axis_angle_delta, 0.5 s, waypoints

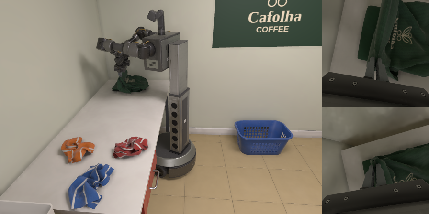R 635 -156 971, 30 -24 -92, -89 -41 -19, 7. L 545 35 970, 30 -24 -92, -89 -41 -18, 7. Base. Camera -956 1698 1723, 47 -76 -46, -86 -51 -4

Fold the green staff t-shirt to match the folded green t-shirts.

right position: 2.6 1.5 -4.0; rotation: 0.19 -0.82 0.54 0.4; gripper: 0.7
left position: 2.6 1.5 -4.0; rotation: -0.11 -0.92 0.38 0.3; gripper: 0.7
base: 0.0 0.0 0.0
